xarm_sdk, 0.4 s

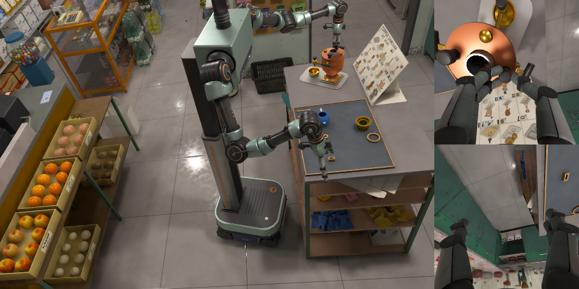R 520 -349 1143, 29 0 -96, 0 100 0, 126, tips 0 -75 146, 12 74 147, -12 74 147. L 495 645 1084, 0 0 -100, 5 100 0, 13, tips 0 15 146, 12 -15 146, -12 -15 147. Base. Camera 559 -1295 2268, -33 63 -70, 94 29 -19
right.set_servo_cartesian([520.1, -348.6, 1143.1, 180.0, 17.0, 180.0])
right.set_gripper_position(850)
right.move_thumb(0.0, -74.9, 145.6)
right.move_index(11.5, 73.7, 146.7)
right.move_middle(-11.5, 73.7, 146.7)
left.set_servo_cartesian([494.7, 645.0, 1083.7, -180.0, -0.1, 177.4])
left.set_gripper_position(87)
left.move_thumb(0.0, 15.4, 145.6)
left.move_index(11.5, -14.7, 146.4)
left.move_middle(-11.5, -14.6, 146.6)
base.move(0.0, 0.0, 0.0)

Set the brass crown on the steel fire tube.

right.set_servo_cartesian([520.1, -348.5, 1143.2, 179.9, 17.0, 180.0])
right.move_index(11.5, 73.6, 146.8)
right.move_middle(-11.5, 73.6, 146.8)
left.set_servo_cartesian([494.5, 644.8, 1083.7, -180.1, 0.0, 162.3])
left.set_gripper_position(0)
left.move_thumb(0.0, -0.7, 138.6)
left.move_index(11.5, -3.5, 142.4)
left.move_middle(-11.5, -1.4, 141.5)
